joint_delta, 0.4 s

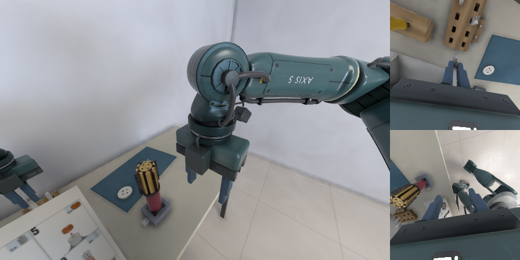R joints 117 29 -83 122 -59 94 141, 287 -63 304, 0 1 -100, -71 -70 0, 64. L joints 117 78 -115 105 -85 90 -101, 407 414 178, 1 0 -100, 80 -60 0, 10. Torso joints 316. Base. Head -9 29. Camera 119 -14 530, 86 -13 -49, -15 -99 0

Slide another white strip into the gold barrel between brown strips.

R501500501499501501500500 L560392512546585523737490 B500500500
